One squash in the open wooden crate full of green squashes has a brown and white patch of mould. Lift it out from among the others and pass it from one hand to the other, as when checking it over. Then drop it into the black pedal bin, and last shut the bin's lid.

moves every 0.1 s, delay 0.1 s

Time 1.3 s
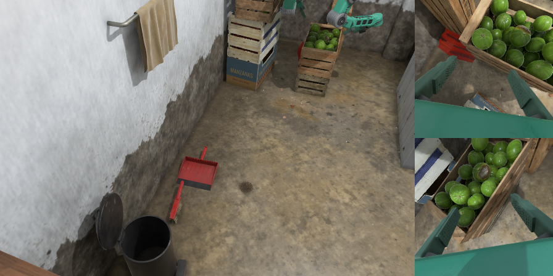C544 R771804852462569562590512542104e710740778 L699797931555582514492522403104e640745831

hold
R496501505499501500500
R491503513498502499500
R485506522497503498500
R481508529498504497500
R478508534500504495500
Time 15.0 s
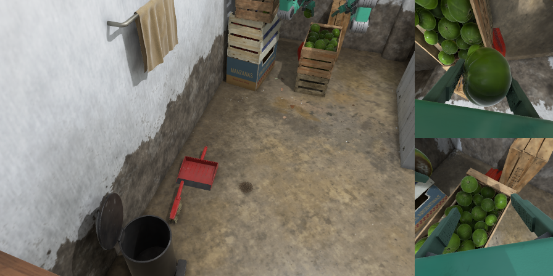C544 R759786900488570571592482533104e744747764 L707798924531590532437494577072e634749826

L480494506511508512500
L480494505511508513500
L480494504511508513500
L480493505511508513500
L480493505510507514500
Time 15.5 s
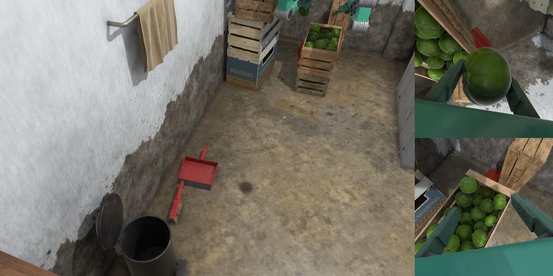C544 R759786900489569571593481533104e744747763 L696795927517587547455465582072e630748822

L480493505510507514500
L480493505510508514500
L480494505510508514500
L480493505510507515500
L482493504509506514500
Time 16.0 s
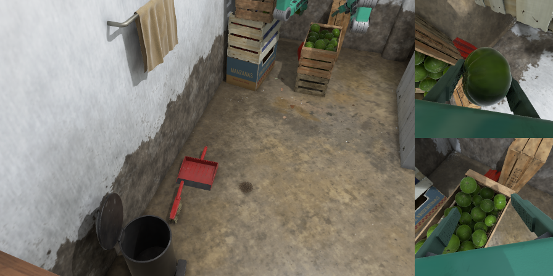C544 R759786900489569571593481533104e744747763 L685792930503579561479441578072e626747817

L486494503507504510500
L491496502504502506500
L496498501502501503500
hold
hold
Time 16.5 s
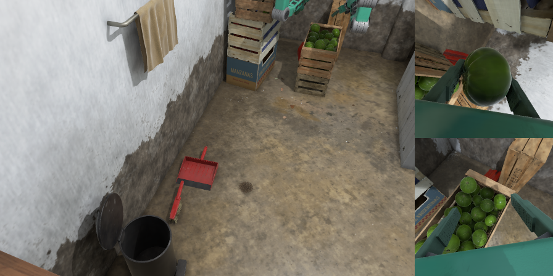C544 R759786900489569571593481533104e744747763 L679790932495572569495430572072e623746814

L500500500
B499500500
B496500500
B491499500
B485499500
B480499500
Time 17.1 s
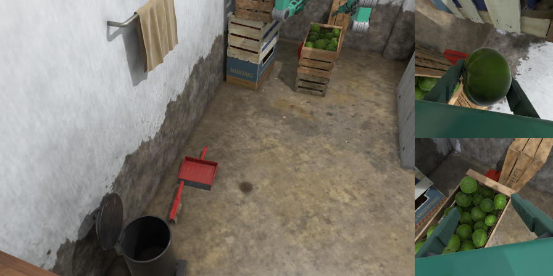C544 R759785899489569571593481533104e744747762 L678790931495572570495430571072e622746812

B475498500
B471498500
B466498500
B462498500
B458497500
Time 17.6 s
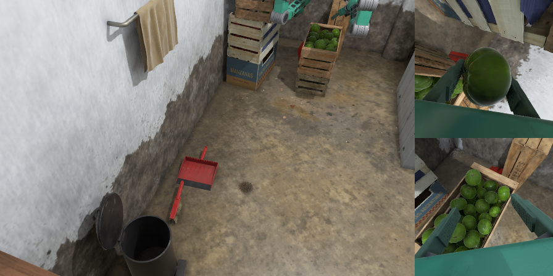C544 R755785885489569571593481533104e739747748 L674790917495572569495430572072e618746799

B453497500
B449497500
B446496500
B443496500
B439496500
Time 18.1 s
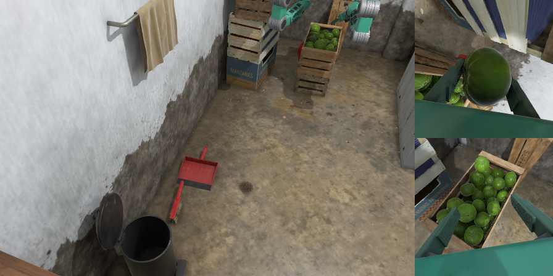C544 R747786860489569571593481533104e732747724 L666790892495572569495430572072e610746774

B437496500
B435496500
B431496500
B430495499
B427495499
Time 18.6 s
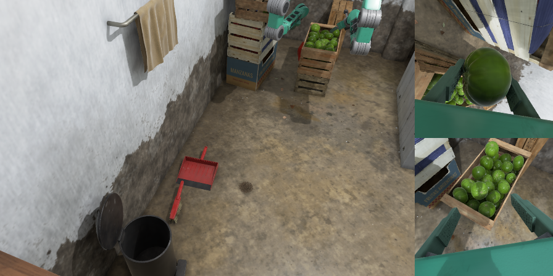C544 R737786828489569571593481533104e721747691 L656790859495572569495430572072e600746741

B426495500
B426495500
B425495500
B425495500
B424495500
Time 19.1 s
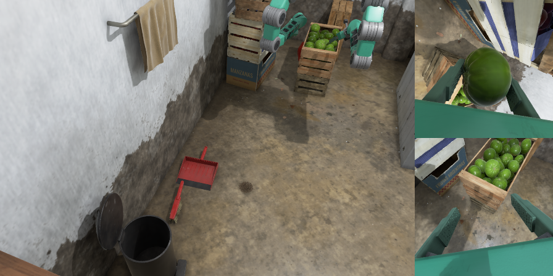C544 R725786789489569571593481533104e709747652 L644790821495572569495430572072e588746703

B425495500
B425495500
B427495500
B428496500
B429496500
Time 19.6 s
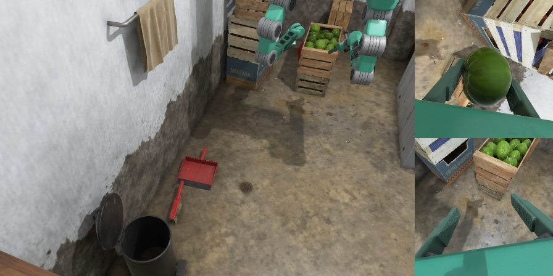C544 R713786750489569571593481533104e697747614 L632790782495572569495430572072e576746665

B431495500
B433495500
B435496500
B439496500
B442496500
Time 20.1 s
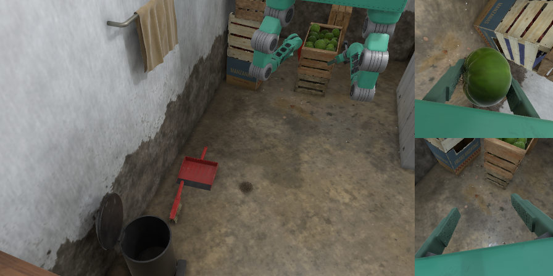C544 R702786715489570571593481533104e686747578 L621790747495572569495430572072e565746629

B446497500
B449497500
B452497500
B457497500
B461497499
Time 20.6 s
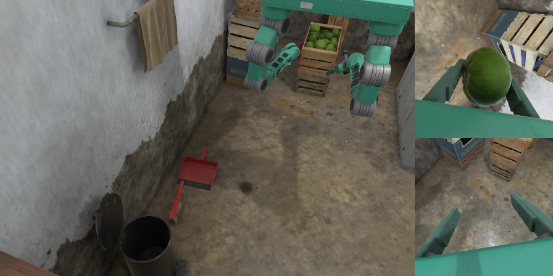C544 R693786687489569571593481533104e678747551 L612790719495572569495430572072e556746602

B466498499
B470498500
B474498500
B479499500
B485499500
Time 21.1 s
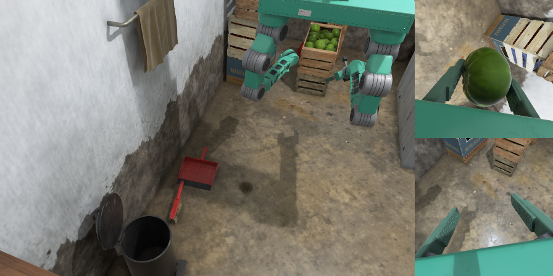C544 R688786670489569571593481533104e672747533 L607790702495572569495430572072e551746585

B489499500
hold
B497501502
B496504507
B491508513
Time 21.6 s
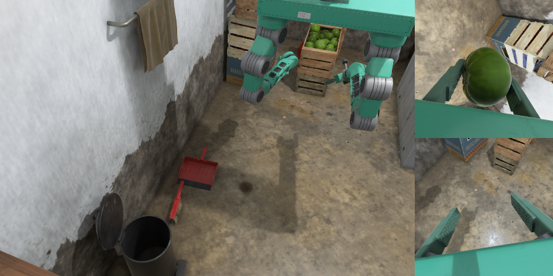C544 R686786665489569571593481533104e671747529 L606790697495572569495430572072e549746580

B485512520
B480516527
B475521535
B471524541
B466527547
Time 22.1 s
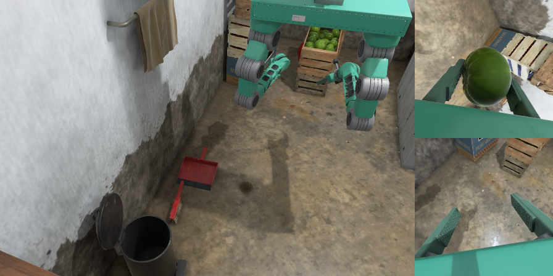C544 R670786665483570570589481541104e665747527 L587790690489572569489430571072e540746568

B462530552
B458533558
B455535562
B452538567
B449540571
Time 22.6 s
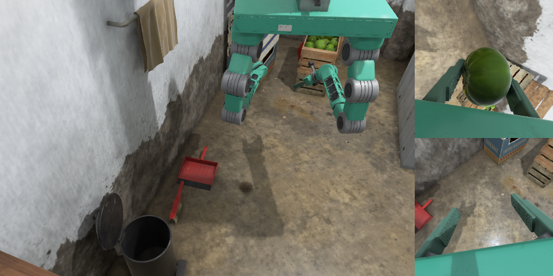C544 R630786658469569565580481558104e654747522 L543790666476572565475430567072e523746537

B447541573
B444543576
B443543577
B441544580
B440545582
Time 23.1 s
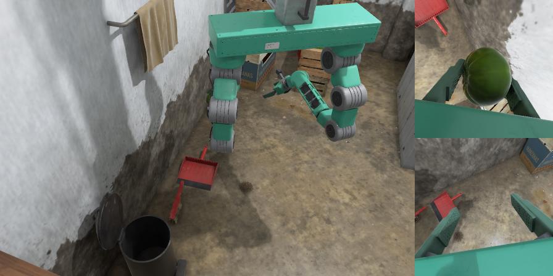C544 R579786636453569554561481577104e639747512 L494790620459572556457430558072e509746490

B441545581
B441544580
B442544579
B445542576
B446541574
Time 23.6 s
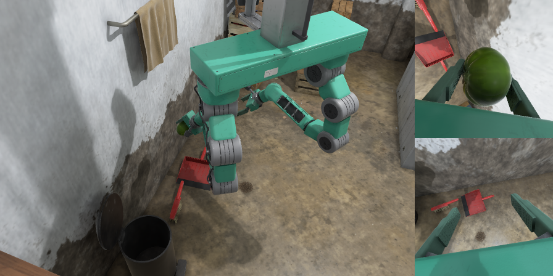C544 R533786596439569538535481592104e627747496 L456790555444572541442430542072e510746436

B448540572
B452538567
B454536563
B457534559
B461531554
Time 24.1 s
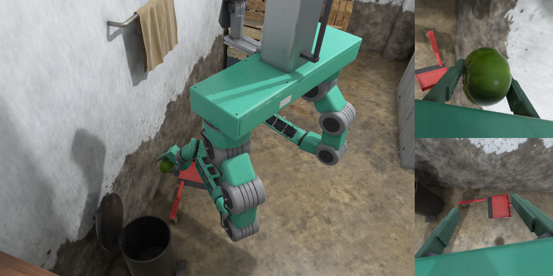C544 R504786553431569520510481598104e622747480 L441790493435572526433430526072e524746392

B466527548
B470524543
B474521536
B479518529
B485513522
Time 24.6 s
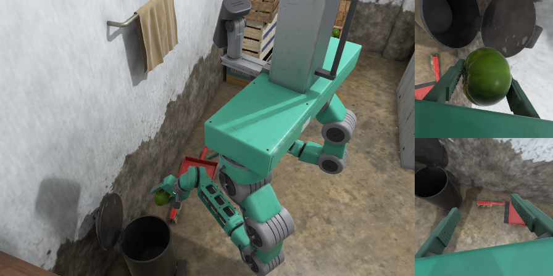C544 R492786520429569508493481598104e620747469 L440790451432572514430430514072e539746366

B490509515
B494505508
hold
hold
hold
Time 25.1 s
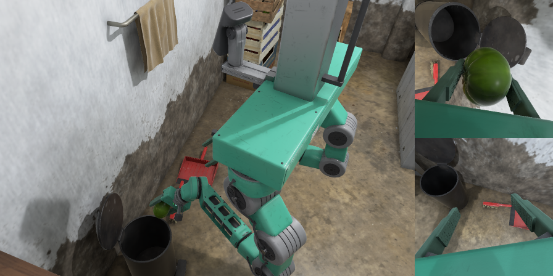C544 R490786510428569505488481598104e620747466 L441790439431572510429430510072e544746358

hold
hold
hold
hold
hold
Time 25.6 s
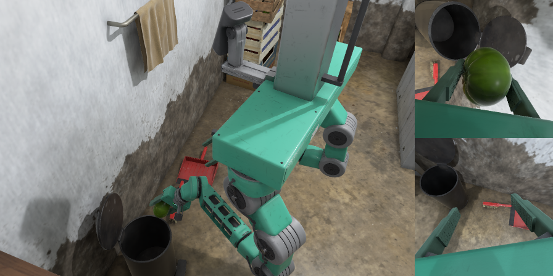C544 R490786511428569505488481598104e620747466 L441790439431572510429430510072e544746359

L494510501
L488523501500499499500
L483535502500499498500
L479539503500499497500
L477544502500499497500
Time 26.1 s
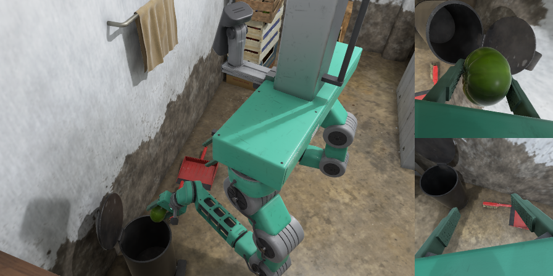C544 R490786511428569505488481598104e620747466 L436801440433573510427432510072e542748363

L477544502500499498500
L478544502500499498500
L478545503500499497500
L478544503500499497500
L478543503499499498500
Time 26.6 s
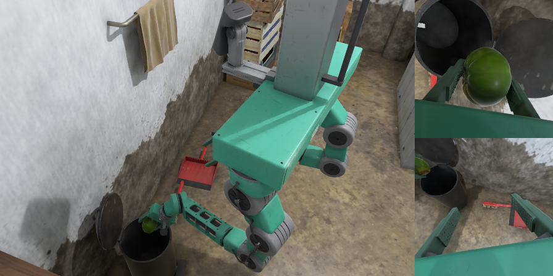C544 R490786511428569505488481598104e620747466 L423826441436577508424436509072e534753374

L481543502
L484543501500499499500
L488543500
L491540501500500499500
L494540501
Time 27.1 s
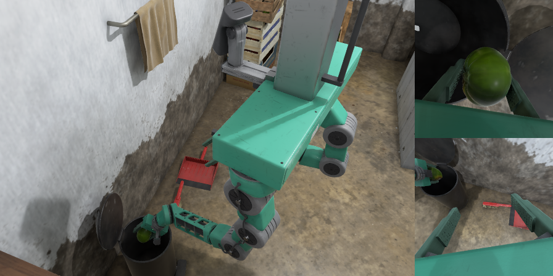C544 R490786511428569505488481598104e620747466 L414849442438578506422438508072e521756385

L495538501
L496533501
L497526501500500500532
L498515501
L500504500
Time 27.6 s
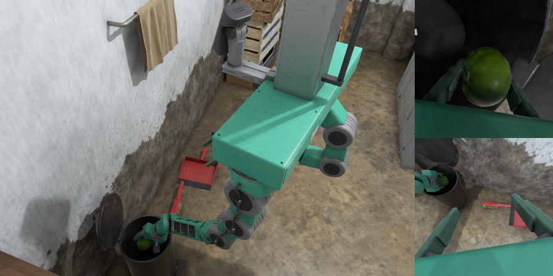C544 R490786511428569505488481598104e620747466 L412867442438579506422438508072e509755395

hold
hold
hold
hold
hold
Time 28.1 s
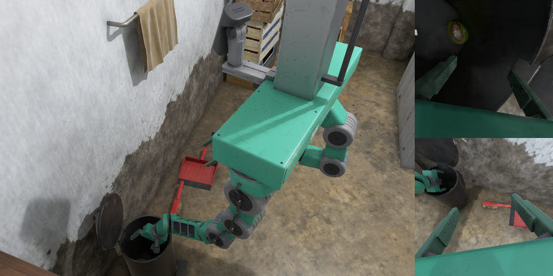C544 R490786511428569505488481598104e620747466 L412867442438579506422438508104e508755395

hold
hold
hold
hold
hold
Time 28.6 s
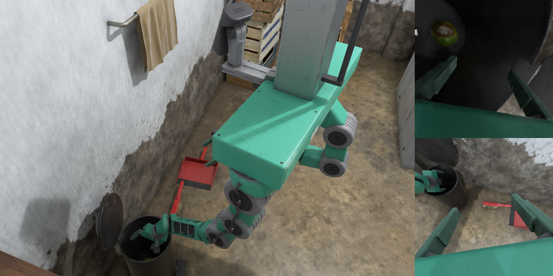C544 R490786511428569505488481598104e620747466 L412867442439579506422438508104e508755395

hold
hold
hold
hold
hold
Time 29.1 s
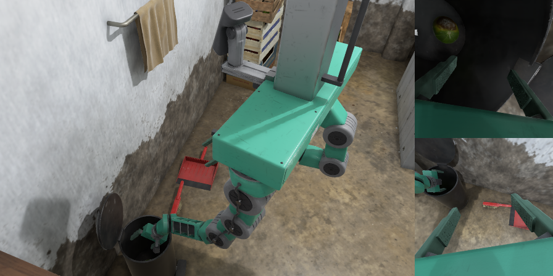C544 R490786511428569505488481598104e620747466 L412867442439579506422438508104e508755395

hold
hold
L499486500
L498470500
L497457499501500501500
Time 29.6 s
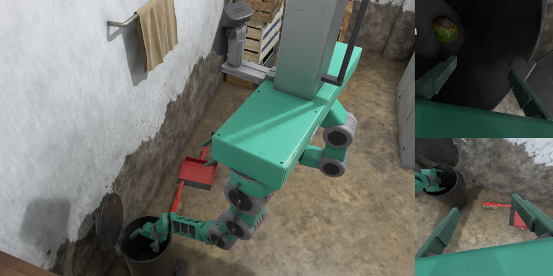C544 R490786511428569505488481598104e620747466 L411863443438578506422438508104e509755394

L497450499
L495445500500500501500
L495445501500500501500
L494444501500500502500
L494445500500500502496
